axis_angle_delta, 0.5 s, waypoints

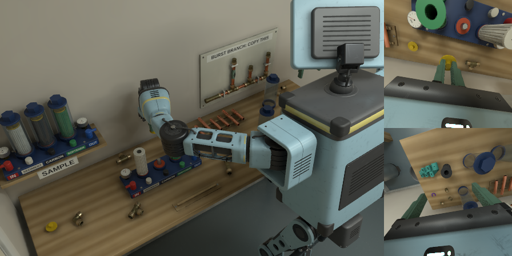R 402 -331 270, 0 1 -100, 0 100 1, 110. L 560 419 175, 1 2 -100, 0 100 2, 14. Base. Camera -504 877 1190, 64 -39 -67, -54 -84 -2

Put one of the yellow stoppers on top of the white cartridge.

right position: 0.0 0.0 0.0
left position: -8.5 11.6 5.8; rotation: -0.10 0.99 -0.04 0.3; gripper: 0.0
base: 0.0 0.0 0.0
